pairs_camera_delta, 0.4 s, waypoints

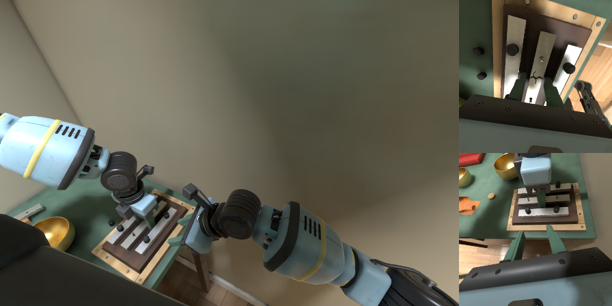R -129 199 489, -72 40 57, 24 -62 75, 44. L -251 203 577, 0 77 63, 90 28 -34, 36. Base. Camera 1427, 0 -77 -64

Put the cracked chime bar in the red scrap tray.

R: position x=+0 y=+0 z=+0 rotation rx=-0.1 ry=+0.0 rz=+0.0 | L: position x=-1 y=+0 z=+0 grip=-36 | base forward=+0 left=+0 turn_left=+0.0
